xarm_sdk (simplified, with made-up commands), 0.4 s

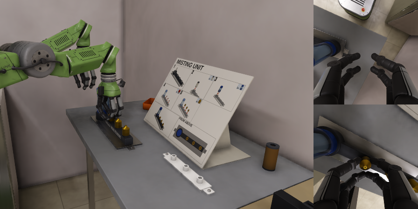R 509 48 53, 2 2 -100, 48 -88 -1, 18, tips 20 -17 146, 18 16 147, -18 5 143, -18 -7 144. L 474 303 129, 0 0 -100, -36 93 0, 25, tips 19 20 146, 18 -21 147, -18 -20 147, -18 20 146. Base. Camera 203 -899 418, 46 84 -30, 88 -47 4
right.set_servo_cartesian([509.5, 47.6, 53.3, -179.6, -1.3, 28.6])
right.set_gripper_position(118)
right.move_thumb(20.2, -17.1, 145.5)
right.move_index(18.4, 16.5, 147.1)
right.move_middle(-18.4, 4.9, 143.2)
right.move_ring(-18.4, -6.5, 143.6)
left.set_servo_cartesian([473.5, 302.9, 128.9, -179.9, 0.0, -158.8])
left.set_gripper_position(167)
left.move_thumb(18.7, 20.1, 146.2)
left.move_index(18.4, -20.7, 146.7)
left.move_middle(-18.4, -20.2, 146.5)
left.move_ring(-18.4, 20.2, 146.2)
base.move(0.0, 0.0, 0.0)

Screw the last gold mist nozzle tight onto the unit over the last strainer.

right.set_servo_cartesian([502.4, 43.2, 52.4, -179.8, -0.7, 28.5])
right.set_gripper_position(167)
right.move_thumb(19.5, -21.9, 144.9)
right.move_index(18.4, 21.4, 146.4)
right.move_middle(-18.4, 12.5, 144.1)
right.move_ring(-18.4, -14.5, 144.4)
left.set_servo_cartesian([471.2, 302.2, 130.3, -179.9, 0.1, -158.8])
left.set_gripper_position(168)
left.move_thumb(18.7, 20.2, 146.2)
left.move_index(18.4, -19.8, 146.7)
left.move_middle(-18.4, -19.9, 146.6)
left.move_ring(-18.4, 19.4, 146.6)
base.move(-0.4, -0.1, 0.0)
